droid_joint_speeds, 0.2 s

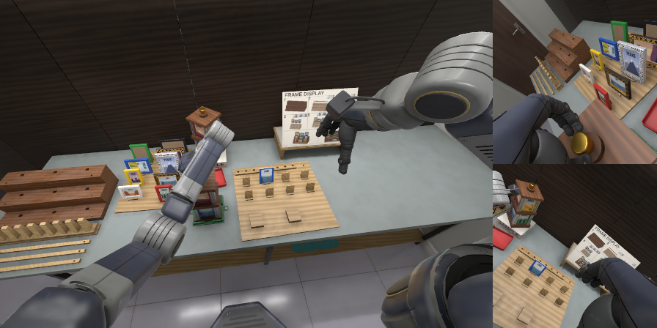R joints 70 94 -52 123 84 -97 51, 399 -241 568, 0 0 -100, 100 0 0, 96, tips 15 -12 123, 21 106 124, 4 106 125, -13 107 122, -28 104 102. L joints -13 51 -21 54 -22 -110 97, 586 122 302, 0 0 -100, -21 -98 0, 31, tips 17 -25 124, 24 -69 125, 6 -72 125, -10 -42 56, -22 -42 51. Torso joints 811. Base. Head -7 48. Camera 112 -12 870, 66 -8 -75, -12 -99 0

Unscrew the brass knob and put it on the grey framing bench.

[-0.01, 0.01, 0.00, 0.00, 0.00, 0.00, 0.01, 0.00, 0.000, 0.000, 0.000, 0.000, 0.000, 0.000, 0.000, 0.000, 0.000, 0.000, 0.000, 0.000, 0.000, 0.000, 0.000, 0.07, -0.09, -0.08, 0.18, 0.00, 0.09, -0.24, 0.84, -0.005, -0.003, -0.003, 0.000, 0.010, 0.000, 0.000, 0.000, 0.000, 0.000, 0.000, 0.000, 0.000, 0.000, 0.000, 0.000, 0.000, 0.000, 0.00, 0.00, 0.00]
